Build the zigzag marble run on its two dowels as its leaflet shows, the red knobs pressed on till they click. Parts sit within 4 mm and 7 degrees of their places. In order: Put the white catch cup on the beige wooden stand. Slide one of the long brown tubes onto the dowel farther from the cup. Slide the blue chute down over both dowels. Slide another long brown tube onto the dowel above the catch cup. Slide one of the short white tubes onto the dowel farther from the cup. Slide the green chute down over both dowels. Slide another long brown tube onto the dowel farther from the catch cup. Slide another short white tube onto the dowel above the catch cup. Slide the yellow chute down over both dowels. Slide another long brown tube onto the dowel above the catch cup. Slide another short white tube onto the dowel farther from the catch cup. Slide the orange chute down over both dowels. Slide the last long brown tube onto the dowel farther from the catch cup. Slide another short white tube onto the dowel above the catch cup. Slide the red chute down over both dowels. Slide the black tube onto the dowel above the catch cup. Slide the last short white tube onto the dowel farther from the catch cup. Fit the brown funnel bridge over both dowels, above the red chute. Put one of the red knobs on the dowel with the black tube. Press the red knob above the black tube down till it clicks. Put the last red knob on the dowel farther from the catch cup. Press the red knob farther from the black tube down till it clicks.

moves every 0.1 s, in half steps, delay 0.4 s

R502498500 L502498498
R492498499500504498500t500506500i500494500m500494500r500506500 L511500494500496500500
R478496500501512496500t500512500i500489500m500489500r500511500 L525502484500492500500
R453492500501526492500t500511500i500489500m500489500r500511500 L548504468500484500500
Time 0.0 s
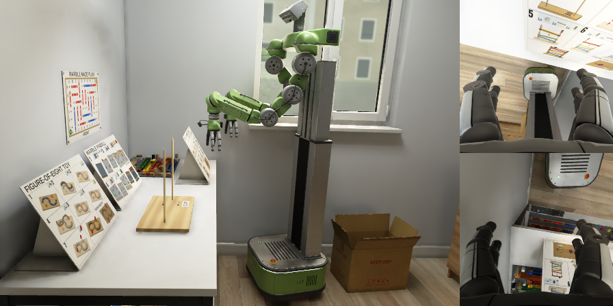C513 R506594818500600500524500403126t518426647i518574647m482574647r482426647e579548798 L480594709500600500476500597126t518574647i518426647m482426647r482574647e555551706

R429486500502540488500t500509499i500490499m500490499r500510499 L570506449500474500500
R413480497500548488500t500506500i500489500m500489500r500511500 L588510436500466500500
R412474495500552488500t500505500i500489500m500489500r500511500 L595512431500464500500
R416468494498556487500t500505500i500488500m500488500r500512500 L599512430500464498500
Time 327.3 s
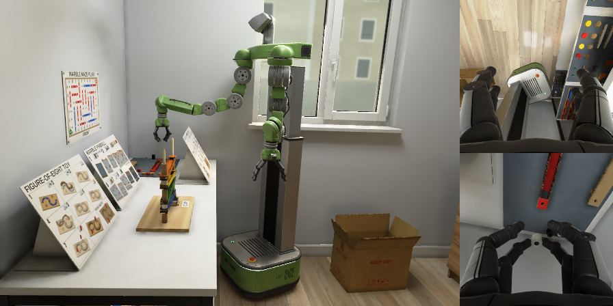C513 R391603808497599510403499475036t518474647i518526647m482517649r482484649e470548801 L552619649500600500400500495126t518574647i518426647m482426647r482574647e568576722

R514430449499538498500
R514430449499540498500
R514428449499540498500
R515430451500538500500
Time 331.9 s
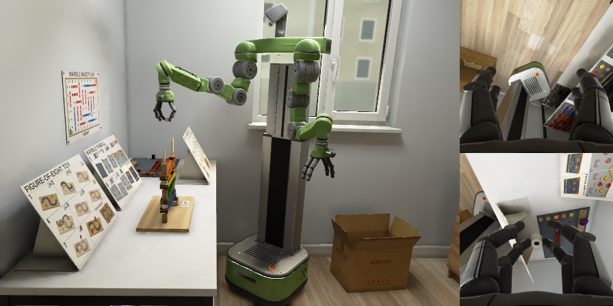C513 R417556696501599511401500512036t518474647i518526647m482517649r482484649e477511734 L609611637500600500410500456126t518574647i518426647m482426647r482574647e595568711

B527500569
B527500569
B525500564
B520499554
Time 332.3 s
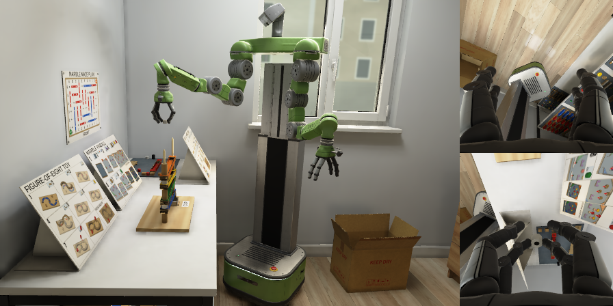C513 R419556672500600510400500499036t518474647i518526647m482517649r482484649e475511719 L618610638500600500417500445126t518574647i518426647m482426647r482574647e595568708

B515499539
B509500523
hold
hold
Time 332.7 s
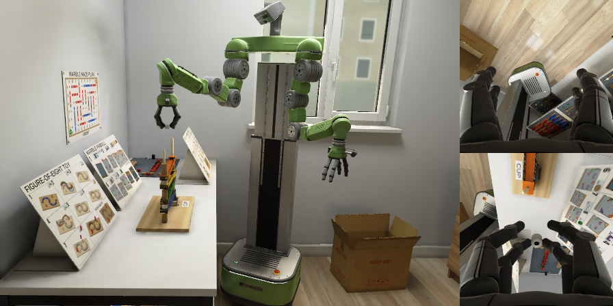C513 R430556634498599510402500480036t518474647i518526647m482517649r482484649e476511692 L632611639500600500429500430126t518574647i518426647m482426647r482574647e596568705

hold
hold
hold
hold
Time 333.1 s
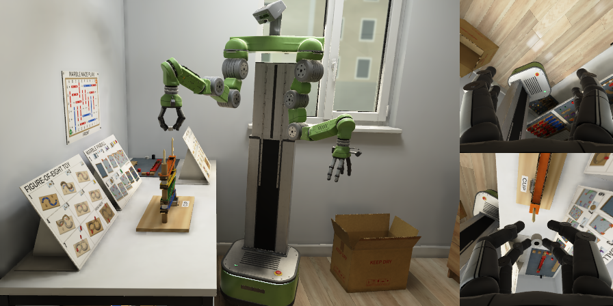C513 R435556624497599510403500474036t518474647i518526647m482517649r482484649e478511681 L636611641500600500433500426126t518574647i518426647m482426647r482574647e596568704

hold
R501498503
hold
hold
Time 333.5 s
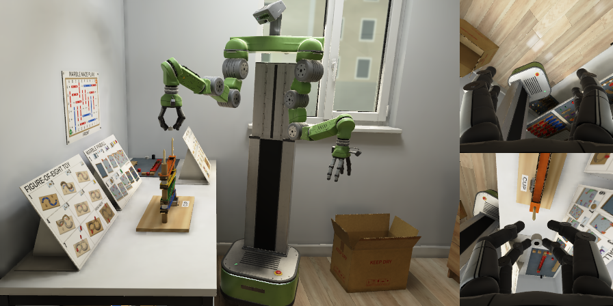C513 R435556625497599510403500474036t518474647i518526647m482517649r482484649e478511681 L636611641500600500433500426126t518574647i518426647m482426647r482574647e596568704

R501502503
R501506503
R501512503
R499516504
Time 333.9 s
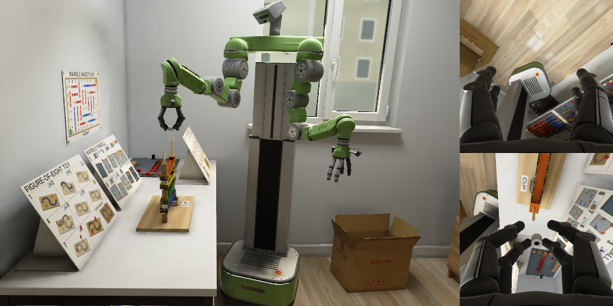C513 R435556625497599510403500474036t518474647i518526647m482517649r482484649e478511681 L636611641500600500433500426126t518574647i518426647m482426647r482574647e596568704

R499514504
R501508504
hold
R501500503
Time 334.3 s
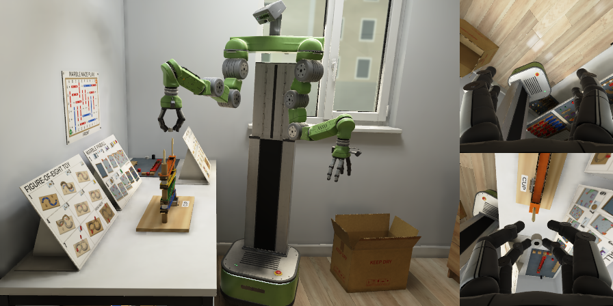C513 R435558625497599510403500474036t518474647i518526647m482517649r482484649e478512681 L636611641500600500433500426126t518574647i518426647m482426647r482574647e596568704

hold
hold
hold
R506500496
R511502487
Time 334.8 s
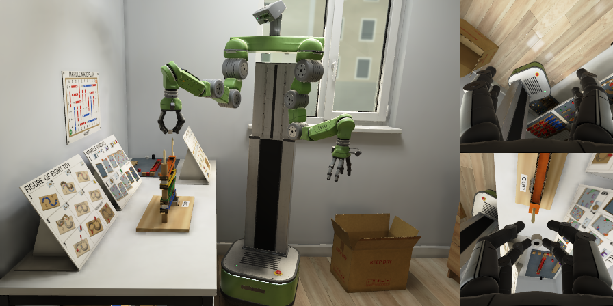C513 R435560625497599510403500474036t518474647i518526647m482517649r482484649e478514682 L636611641500600500433500426126t518574647i518426647m482426647r482574647e596568704

R514504478
R516506474
R513508481
R508508490
hold
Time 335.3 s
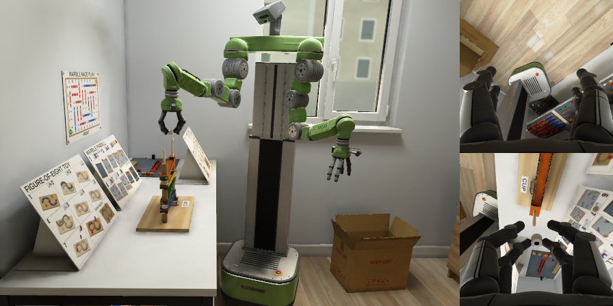C513 R436560623497599510403500474036t518474647i518526647m482517649r482484649e478514681 L636611641500600500433500426126t518574647i518426647m482426647r482574647e596568704

hold
R501498503
hold
hold
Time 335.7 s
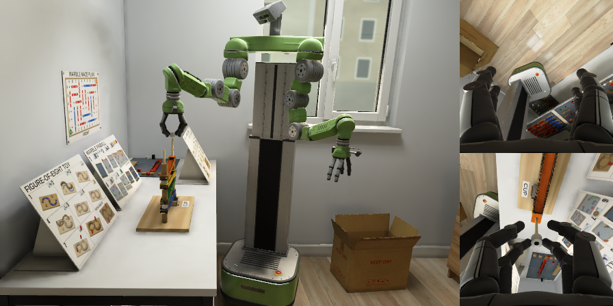C513 R438562619497599510403500474036t518474647i518526647m482517649r482484649e478514678 L636611641500600500433500426126t518574647i518426647m482426647r482574647e596568704

R501502503
R501504503
R501508503
R501510503
R501510503
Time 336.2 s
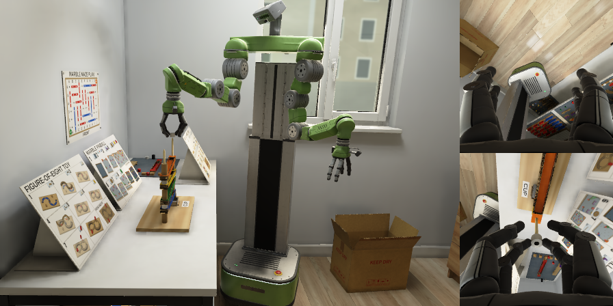C513 R438562619497599510403500474036t518474647i518526647m482517649r482484649e478514678 L636611641500600500433500426126t518574647i518426647m482426647r482574647e596568704

R501508503
R501508503
R501508503
hold
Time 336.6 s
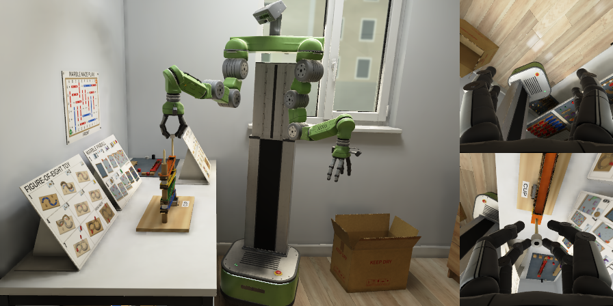C513 R438564619497599510403500474036t518474647i518526647m482517649r482484649e478516678 L636611641500600500433500426126t518574647i518426647m482426647r482574647e596568704

hold
hold
R501512503
R501528503
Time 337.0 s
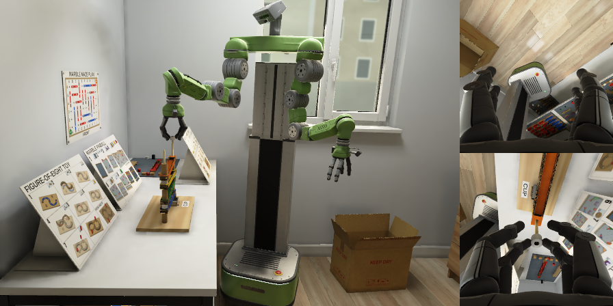C513 R438566619497599510403500474036t518474647i518526647m482517649r482484649e479517678 L636611641500600500433500426126t518574647i518426647m482426647r482574647e596568704

R501552503
R501568503e500544500
R501566503e502546501 Le501504498
R501552503e502536501 Le501500498
